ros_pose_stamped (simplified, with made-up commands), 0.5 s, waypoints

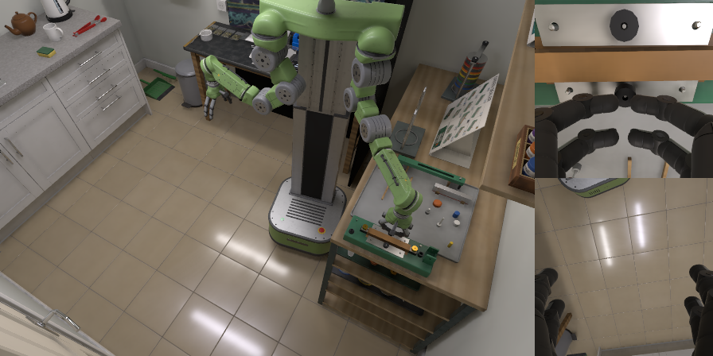R 22 -514 143, 0 0 -100, 95 -31 0, 126, tips 18 -74 147, 18 74 147, -18 74 147, -18 -74 147. L 415 437 75, -12 3 -99, -22 -98 0, 9, tips 18 13 131, 18 -12 131, -18 -12 130, -18 12 130. Base. Camera 1246 241 1341, -57 -24 -79, -34 94 -4
right_pose: {position: {x: 0.0218, y: -0.5139, z: 0.1432}, orientation: {x: -0.809, y: -0.588, z: -0.001, w: 0.000}}
right_gripper: {position: 0.1261}
right_thumb: {thumb_x: 0.0184, thumb_y: -0.0739, thumb_z: 0.1467}
right_index: {index_x: 0.0184, index_y: 0.0737, index_z: 0.1467}
right_middle: {middle_x: -0.0184, middle_y: 0.0737, middle_z: 0.1467}
right_ring: {ring_x: -0.0184, ring_y: -0.0737, ring_z: 0.1467}
left_pose: {position: {x: 0.4149, y: 0.4373, z: 0.0751}, orientation: {x: -0.992, y: 0.109, z: 0.060, w: 0.007}}
left_gripper: {position: 0.0090}
left_thumb: {thumb_x: 0.0184, thumb_y: 0.0126, thumb_z: 0.1306}
left_index: {index_x: 0.0184, index_y: -0.0124, index_z: 0.1305}
left_middle: {middle_x: -0.0184, middle_y: -0.0121, middle_z: 0.1304}
left_ring: {ring_x: -0.0184, ring_y: 0.0121, ring_z: 0.1304}
base: {forward: 0.0000, left: 0.0000, turn_left: 0.000}

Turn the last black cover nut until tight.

right_pose: {position: {x: 0.0217, y: -0.5139, z: 0.1431}, orientation: {x: -0.809, y: -0.588, z: -0.001, w: 0.000}}
right_ring: {ring_x: -0.0184, ring_y: -0.0736, ring_z: 0.1467}
left_pose: {position: {x: 0.4203, y: 0.4183, z: 0.0750}, orientation: {x: -0.908, y: -0.415, z: 0.057, w: -0.026}}
left_gripper: {position: 0.0089}
left_thumb: {thumb_x: 0.0184, thumb_y: 0.0125, thumb_z: 0.1306}
left_index: {index_x: 0.0184, index_y: -0.0122, index_z: 0.1305}
left_middle: {middle_x: -0.0184, middle_y: -0.0123, middle_z: 0.1305}
left_ring: {ring_x: -0.0184, ring_y: 0.0122, ring_z: 0.1304}
base: {forward: 0.0001, left: -0.0001, turn_left: 0.000}
